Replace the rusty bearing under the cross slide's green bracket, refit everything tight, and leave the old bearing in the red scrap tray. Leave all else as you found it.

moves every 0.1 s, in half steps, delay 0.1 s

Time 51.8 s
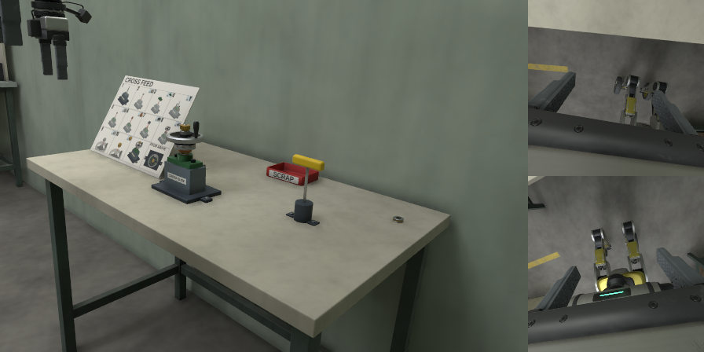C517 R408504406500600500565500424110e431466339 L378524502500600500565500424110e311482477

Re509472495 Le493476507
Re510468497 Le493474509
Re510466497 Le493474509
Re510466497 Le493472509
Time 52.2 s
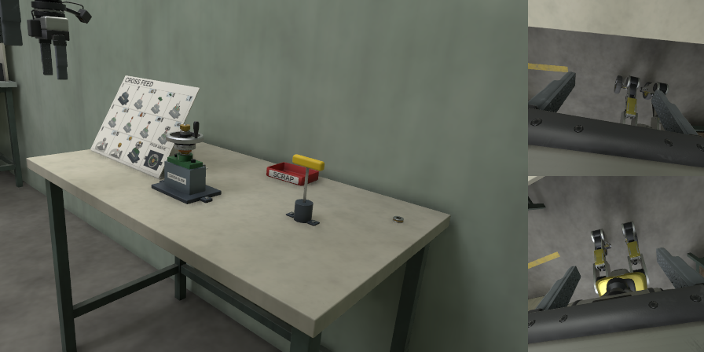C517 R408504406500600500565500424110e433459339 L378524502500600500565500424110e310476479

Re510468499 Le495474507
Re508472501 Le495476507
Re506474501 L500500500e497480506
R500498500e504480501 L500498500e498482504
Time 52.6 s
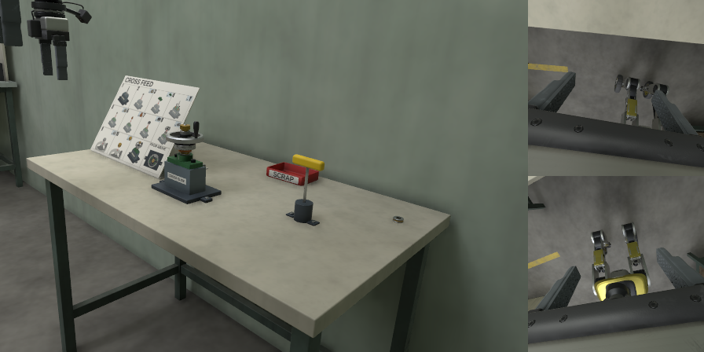C517 R408504406500600500565500424110e434453339 L378524502500600500565500424110e309471480

Re504486501 Le498488504
hold
hold
hold
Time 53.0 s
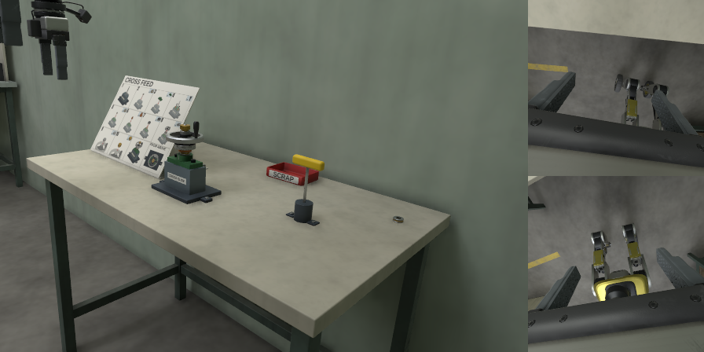C517 R408504406500600500565500424110e435451339 L378524502500600500565500424110e309470481

hold
B500500501
B503500507
B507500519
B512500533
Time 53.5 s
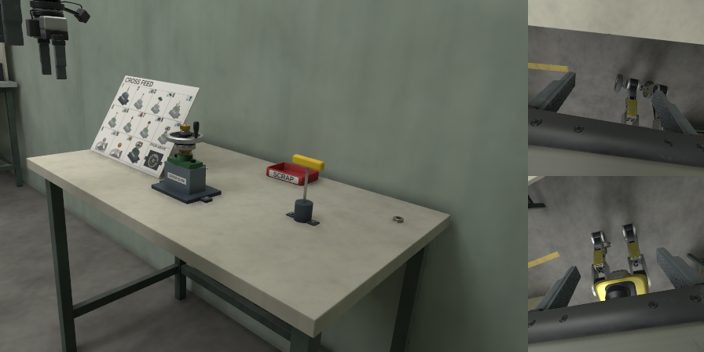C517 R408504408500600500567500426110e437451342 L375523503500600500567500426110e307470481

B516501546
R500500502 L498500502 B520501557
B523501565
B525502570
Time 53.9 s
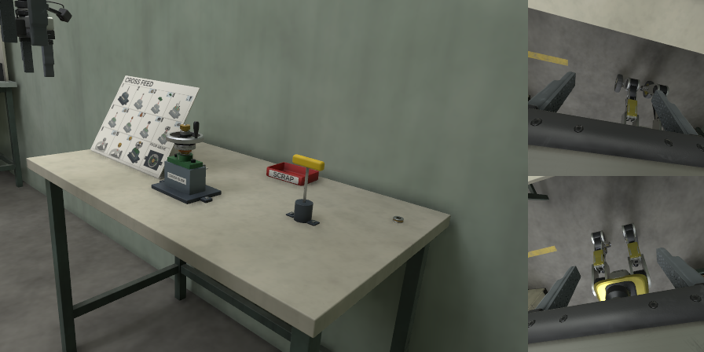C517 R407504424500600500578500438110e446451363 L359524512500600500578500438110e295470478

B525502573
R498500502 L498500500 B525502574
B525502571
B523501565
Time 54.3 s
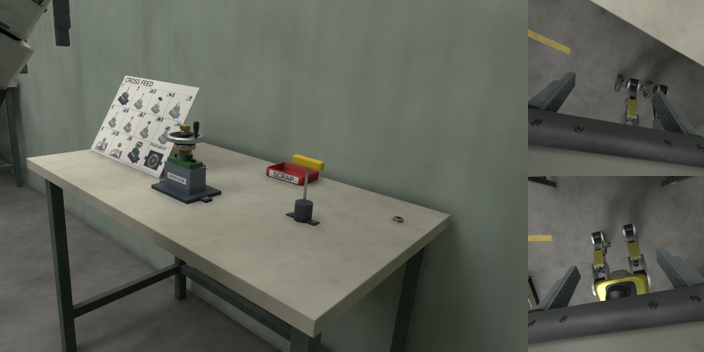C517 R402504444500600500590500456110e453451393 L335523519500600500590500457110e280470472

B520501558
B516501548
B512501536
L502500500 B508500522
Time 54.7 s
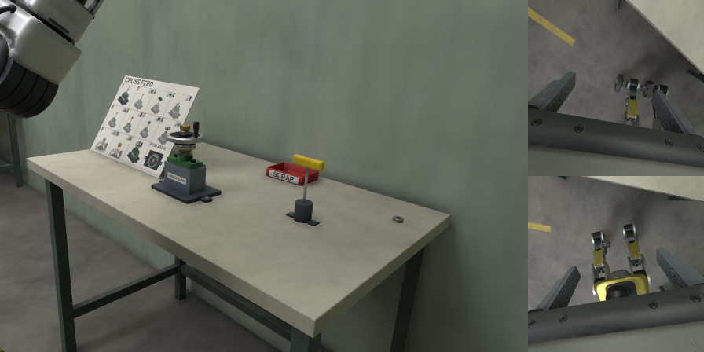C517 R395504457500600500596500470110e454451414 L318524521500600500596500471110e271470466

R502500498 B504500508
L504500501 B507500494
B518499481
R502500502 B532499468
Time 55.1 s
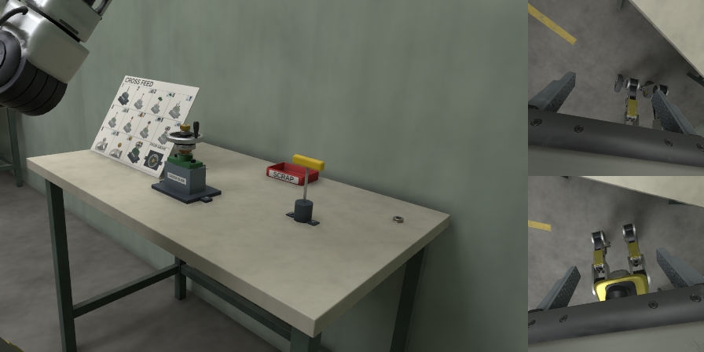C517 R397504459500600500595500470110e455451417 L321523525500600500595500470110e273470471

R505502505 B544498456
L504500502 B553498447
B558497440
B562496437
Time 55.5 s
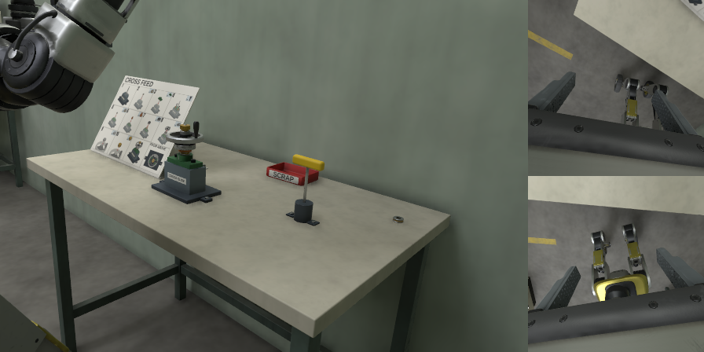C517 R415504474500600500589500455110e466451423 L350523551500600500589500455110e294469505

B562496436
L502500500 B559497439
L500500500 B554497444
B546498453
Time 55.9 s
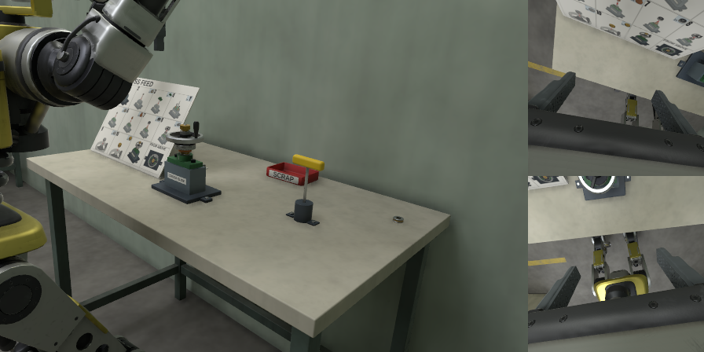C517 R438504488500600500579500439110e479451428 L389524575500600500580500439110e325469540

B536499463
B523499475
L494498497 B510499489
R496498498 L494498497
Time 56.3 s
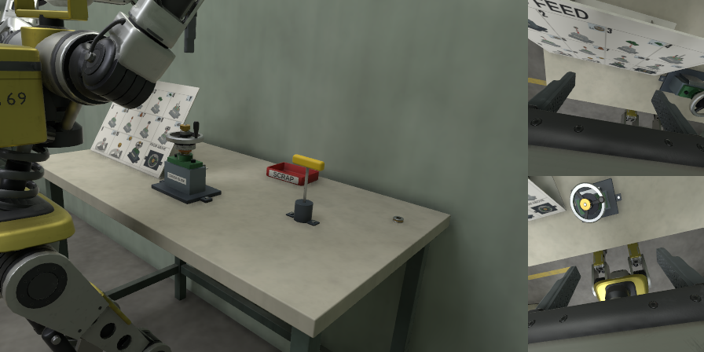C517 R450504492500600500574500433110e485451429 L407524583499600500574500433110e341469553

hold
hold
hold
hold
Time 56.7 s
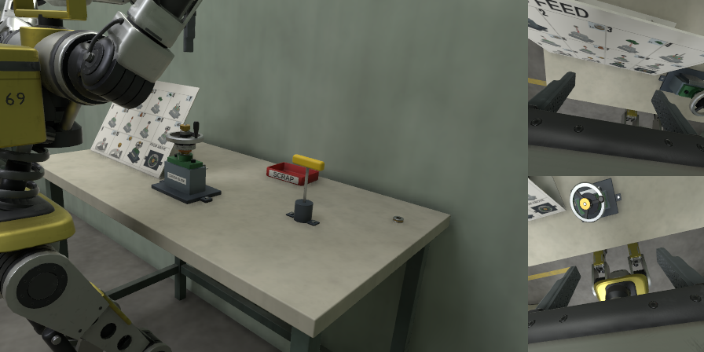C517 R449504492500600500574500433110e484451429 L406524583500600500575500433110e340470553

hold
R518512498500500500494
R541526495
R567540493
R586550491e546536472
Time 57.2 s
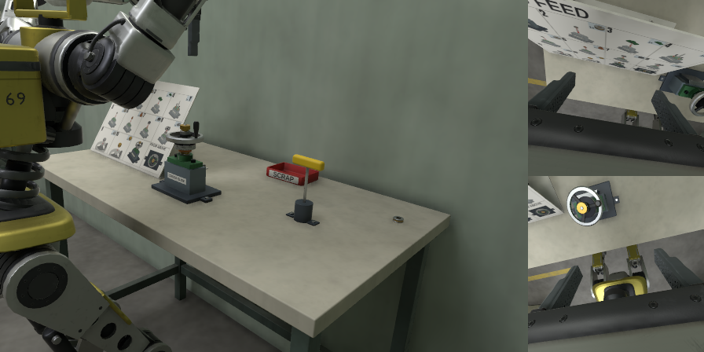C517 R455508491500600500574500433104e490455427 L406524583500600500574500433110e340470553

R596558490e546540468
R596558488e546544470
R596558488e542546471
R596558490e538546473
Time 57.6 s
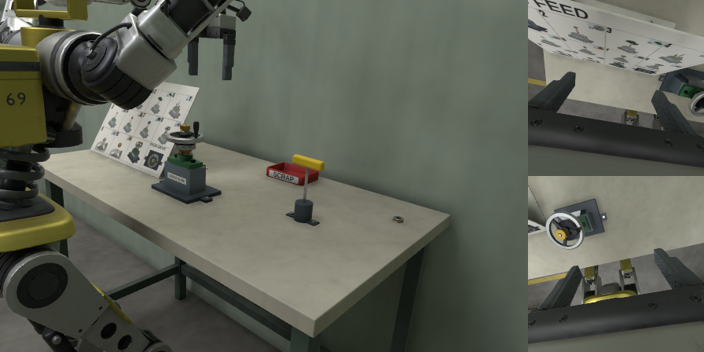C517 R476520489499600500574501433104e500465420 L406524583500600500574500433110e340470553

R596558490e533544476
R596556488e529544478
R596556488e531554480
R596558490e532558484
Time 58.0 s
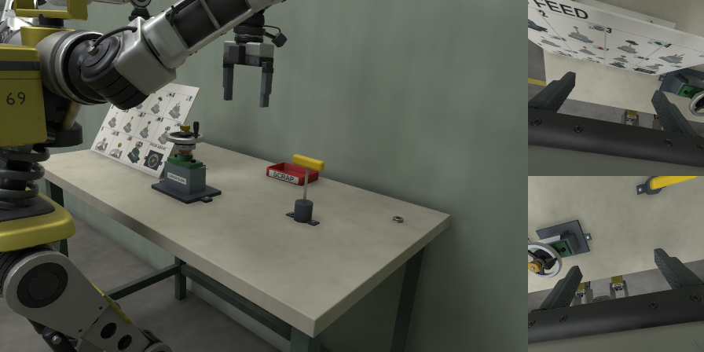C517 R497533487499600500574501433104e507475415 L406524583500600500574500433110e340470553

R596558490e526552485
R596556490e523554491
R592554490e519548494
R586552491
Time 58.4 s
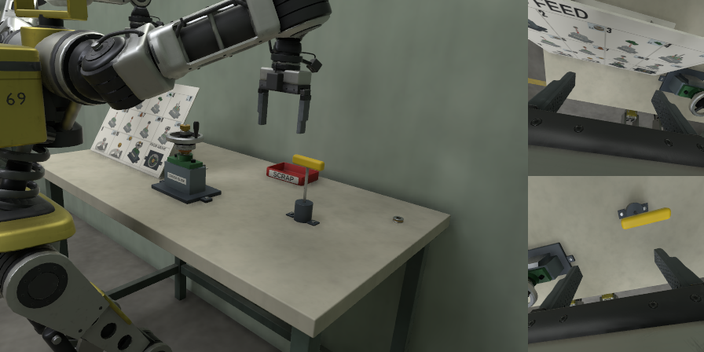C517 R518546484499600500574501433104e513487412 L406524583500600500574500433110e340470553

R565538494
R541522497
R518510500e504514501
hold
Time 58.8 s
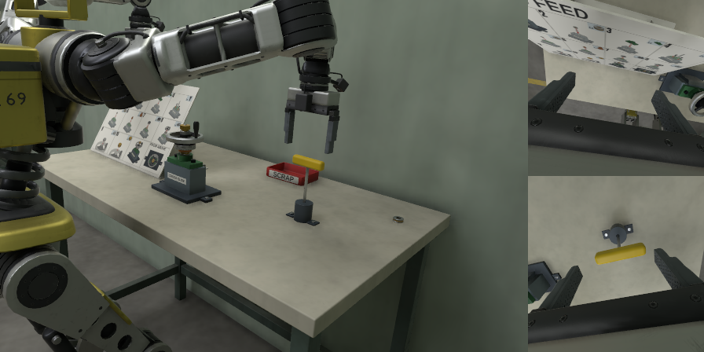C517 R530553483500600500574500433104e514491413 L406524583500600500574500433110e340470553

hold
R500498500
hold
hold
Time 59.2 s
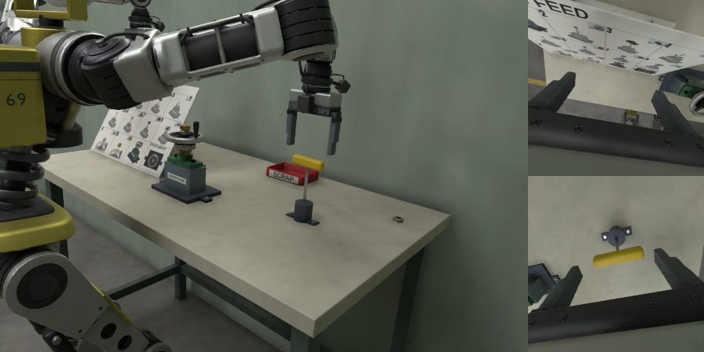C517 R530553483500600500574500433104e514492413 L406524583500600500574500433110e340470553

hold
L496498501500498500500
L489496505500496498500
L483494508501494496500
L475494509501492496500
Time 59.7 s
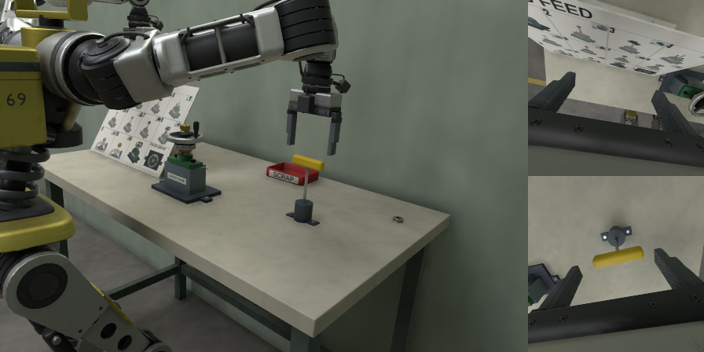C517 R530553483500600500574500433104e514492413 L404523584501600500576499435110e338470553

L468492510501490496500
L464490510499486494500e463508489
L460490511497484492500e459510487
L456492511497484490500e453518488
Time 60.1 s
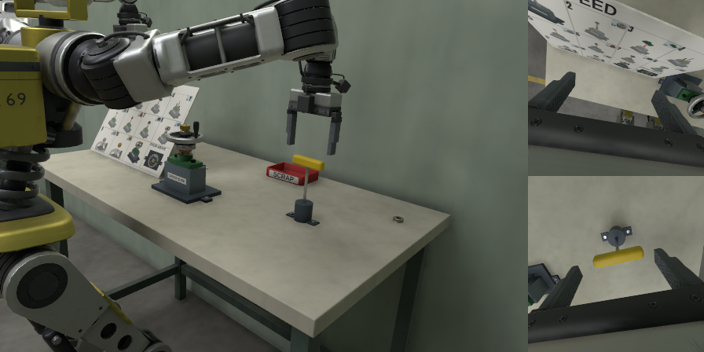C517 R530553483500600500574500433104e514491413 L396521586506600500582495443110e330473551

L452496510498482488500e449526487
L453498508496482487500
L453502504494484487500
L458508501492484485500e449550489
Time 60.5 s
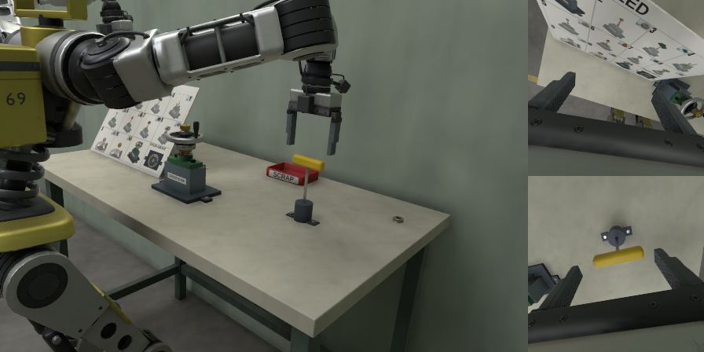C517 R530553483500600500574500433104e514491413 L386520588516599498588485455110e318481548

L464514497492484483500e453554490
L470518494490486483500e459562493
L481524492486488480500e468568498
L494526487486492480500e474578501
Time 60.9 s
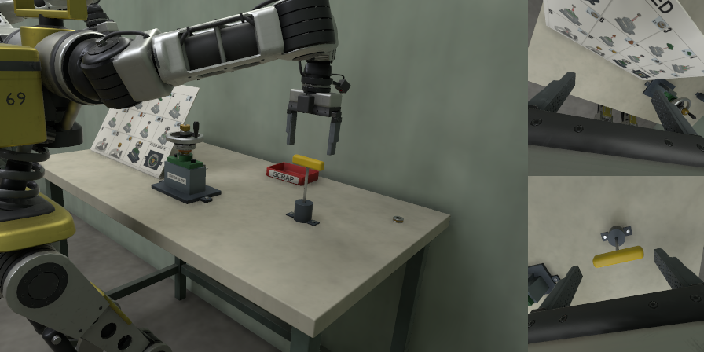C517 R530553483500600500574500433104e514491413 L379524587531595493589468467110e309494547

L508526483486496480500e485580506
L523526479484500480500e498580514
Re500500502 L537524477484506480500e512580518
L548520472488510480500e525578523
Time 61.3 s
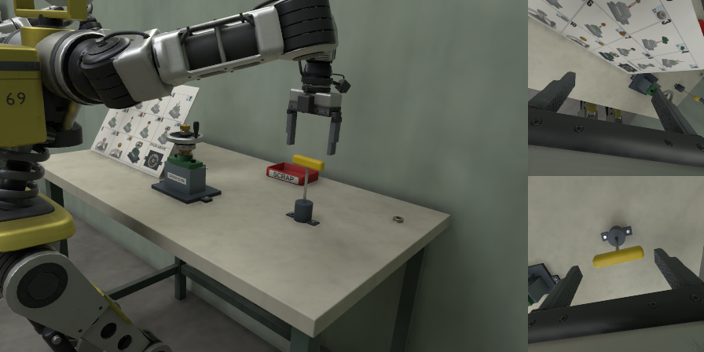C517 R530553483500600500574500433104e514491413 L384530582546587483582451471110e309512549

L558516471494522481500e535570527
L560518475504540482500e545558530
L563516478514554482500e552542533
L568512474518558482500e560536534
